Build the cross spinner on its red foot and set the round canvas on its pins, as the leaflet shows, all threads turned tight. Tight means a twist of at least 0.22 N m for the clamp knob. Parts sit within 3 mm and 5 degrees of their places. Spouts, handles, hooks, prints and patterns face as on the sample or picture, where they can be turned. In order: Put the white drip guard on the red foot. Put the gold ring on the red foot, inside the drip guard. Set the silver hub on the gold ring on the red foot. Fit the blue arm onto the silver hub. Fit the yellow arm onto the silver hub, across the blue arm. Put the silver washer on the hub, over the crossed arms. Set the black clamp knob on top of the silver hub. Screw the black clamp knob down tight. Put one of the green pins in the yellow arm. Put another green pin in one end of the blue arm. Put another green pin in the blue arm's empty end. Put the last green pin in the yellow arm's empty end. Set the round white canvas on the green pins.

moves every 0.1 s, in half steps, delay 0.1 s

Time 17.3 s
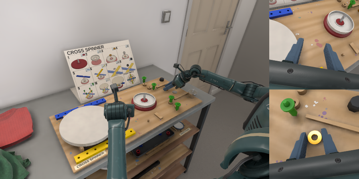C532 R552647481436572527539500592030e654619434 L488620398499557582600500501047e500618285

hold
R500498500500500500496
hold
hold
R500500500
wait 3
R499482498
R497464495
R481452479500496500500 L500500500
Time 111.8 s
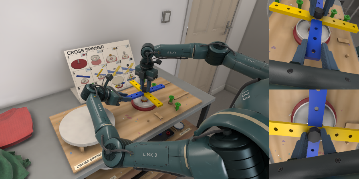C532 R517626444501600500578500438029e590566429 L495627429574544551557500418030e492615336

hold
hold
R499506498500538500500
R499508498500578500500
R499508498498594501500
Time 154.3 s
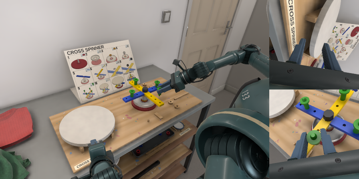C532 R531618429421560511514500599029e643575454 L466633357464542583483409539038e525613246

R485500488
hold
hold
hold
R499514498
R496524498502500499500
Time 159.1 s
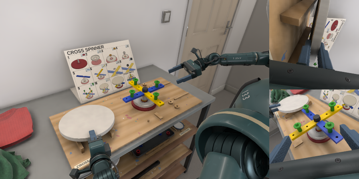C532 R553607449410540483483502598110e677579448 L460631371461509591496400508016e516616254

R537484540500484514500
R525486527499488510500
R513494513
R505498504501498502500
R500500500
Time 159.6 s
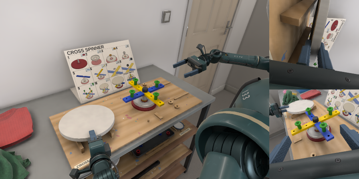C532 R562604457409531472471500596110e682586446 L460631371461509591496400508016e516616254

hold
hold
hold
L500480500
L502458503501502502500
L511436517503508501500
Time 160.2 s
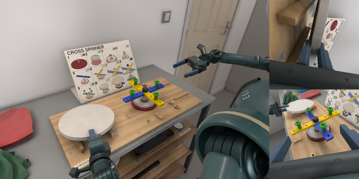C532 R562604457409531472471500596110e682586446 L460629371461509592496400509016e516617254

L524424532504514499500
L538422549504522499500
L548430561506528501500
L552452566506530501500
L554474565504530499500e411382543
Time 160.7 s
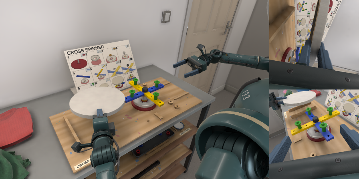C532 R562604457409531472471500596110e682586446 L470610383479506598498400506016e506607256

L547488555503526501500e434410545
L532494536503518501500
L520498525503512501500
L518500524501512502500
L522498526501512502500
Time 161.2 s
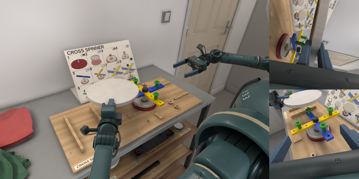C532 R562604457409531472471500596110e682586446 L479608394497505600499400504016e490588266

L522500526502512499500
L523500528502512499500
L529498536503516501500
L535496541503520501500
L536496543503522501500
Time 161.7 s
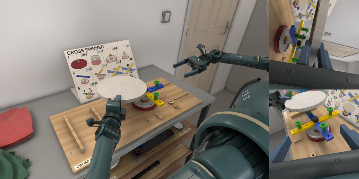C532 R562604457409531472471500596110e682586446 L486608402510504599500400504016e487591273

L545500552504526499500
L556504566504532499500
L560508571504532499500
L556512566504530499500
L544512548503524501500e484490576
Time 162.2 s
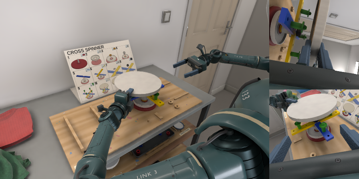C532 R562604458409531472471500596110e682586446 L500610418537501593500400501016e481594291

L528508532503516501500e488480554
L514504517502508499500e495490528
Le499500510
L500500500500500500505
hold
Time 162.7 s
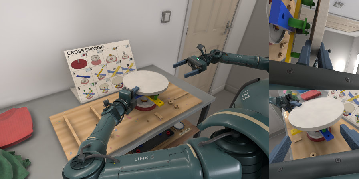C532 R562604457409531472471500596110e682586446 L506611424547500588500400500016e478591303

hold
hold
hold
L500504493503500498500
L501512487
L501514490502500496500
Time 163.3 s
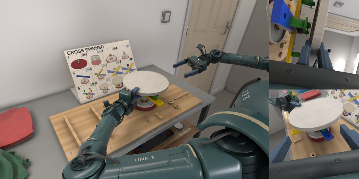C532 R562604457409531472471500596110e682586446 L506612423547499589500400499016e478592303

L499514496e499500503
L500512500
L500510500
hold
hold
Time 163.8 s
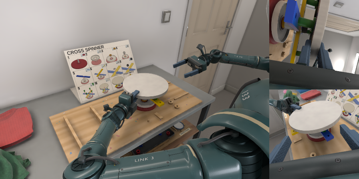C532 R562604457409531472471500596110e682586446 L506616422547498589499400499016e478593303

L500500500
hold
L500500500500500500518
hold
hold
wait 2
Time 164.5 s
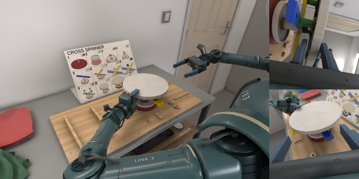C532 R562604457409531472471500596110e682586446 L506616422547498589499400499034e478593303

hold
L498502497
L491502482e498484487
L482500466e499476477
L474496450e500466464
L469494439500500500540
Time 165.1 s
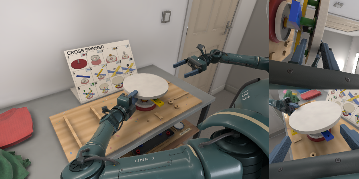C532 R562604457409531472471500596110e682586446 L504616418546498589499400499034e478590300

L466480436500500500540
L468470437500502500540
L475470452500502500540
L484474470500500500532
L493486486
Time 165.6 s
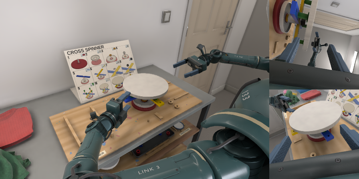C532 R562604457409531472471500596110e682586446 L495610403547498588499400499067e480583286

hold
hold
hold
hold
hold
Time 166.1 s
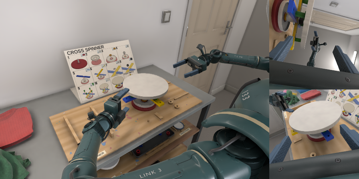C532 R562604457409531472471500596110e682586446 L494609401547498588499400499090e481582284

hold
hold
hold
hold
hold
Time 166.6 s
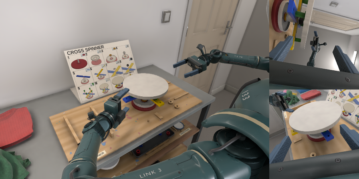C532 R562604457409531472471500596110e682586446 L494609401547498588499400499090e481582284

done
